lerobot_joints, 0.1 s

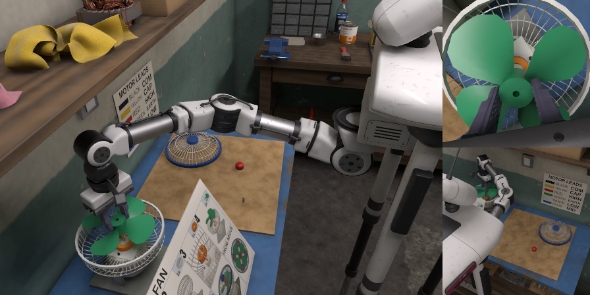R joints -2 103 -87 63 101 -98 83, 760 362 202, -1 0 -100, 29 96 0, 40. Torso joints 657. Base. Camera 284 803 850, 31 -74 -59, -93 -36 -3
{"j1.pos": -2.4, "j2.pos": 102.6, "j3.pos": -87.0, "j4.pos": 63.1, "j5.pos": 100.6, "j6.pos": -98.4, "j7.pos": 83.2, "grip.pos": 36, "t1.pos": 656.6, "forward.pos": 0.0, "left.pos": 0.0, "turn_left.pos": 0.0}

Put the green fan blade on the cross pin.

{"j1.pos": -2.0, "j2.pos": 101.5, "j3.pos": -87.3, "j4.pos": 64.2, "j5.pos": 99.9, "j6.pos": -97.6, "j7.pos": 83.7, "grip.pos": 1, "t1.pos": 656.6, "forward.pos": 0.0, "left.pos": 0.0, "turn_left.pos": 0.0}
